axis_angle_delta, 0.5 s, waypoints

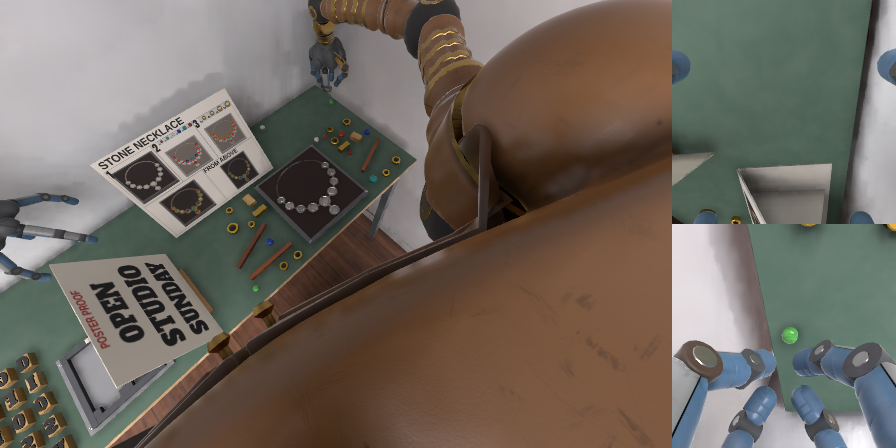R 834 -591 108, 7 -14 -99, 73 68 -5, 26, tips 0 -23 179, 23 0 179, 0 23 179, -23 1 179. L 738 417 167, 2 -20 -98, 68 72 -13, 190, tips 0 105 179, 105 0 179, 0 -105 179, -105 0 179. Base. Camera 86 -37 811, 31 -25 -92, -61 -79 0

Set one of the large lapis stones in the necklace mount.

right position: 0.5 -0.6 0.0; rotation: -0.77 -0.64 0.00 0.8; gripper: 2.6; thumb: 0.0 -0.1 0.0; index: 0.1 0.0 0.0; middle: 0.0 0.0 -0.1; ring: 0.0 0.0 0.0
left position: 0.0 0.0 0.0; gripper: 19.0; thumb: 0.0 0.0 0.0; index: 0.0 0.0 0.1; middle: 0.0 0.0 0.1; ring: 0.0 0.0 0.1
base: 0.0 0.0 0.0
